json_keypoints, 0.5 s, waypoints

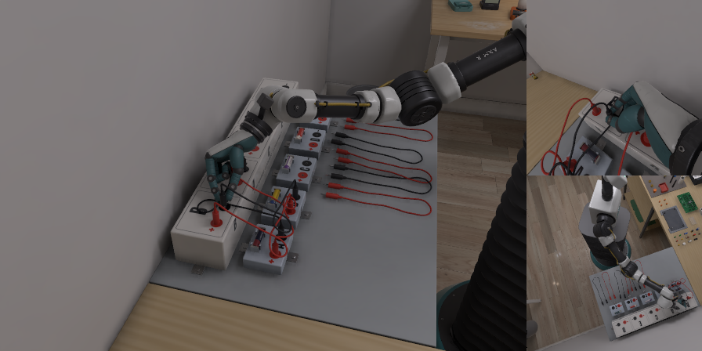R 706 -467 932, 48 55 -68, 76 -65 1, 0, tips 17 37 125, 16 57 126, 7 45 62, -10 43 56, -22 42 51. Base. Camera 1112 161 1576, -49 -60 -63, -77 64 -2
{"arm": {"points": [647.9, -533.7, 1013.5, 698.2, -460.8, 931.9, 713.4, -473.9, 932.1], "thumb": [16.7, 36.5, 124.9], "index": [15.8, 57.2, 126.2], "middle": [6.8, 45.0, 62.5], "ring": [-9.8, 43.5, 55.7], "little": [-22.1, 41.8, 50.5]}, "base": [0.0, 0.0, 0.000]}

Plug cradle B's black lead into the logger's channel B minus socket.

{"arm": {"points": [647.9, -533.5, 1014.4, 693.4, -456.4, 932.7, 718.1, -477.8, 932.9], "thumb": [14.6, 26.4, 124.6], "index": [14.7, 67.2, 125.7], "middle": [5.8, 44.0, 70.6], "ring": [-9.7, 40.5, 62.8], "little": [-22.0, 39.6, 55.5]}, "base": [-0.1, 0.0, 0.000]}
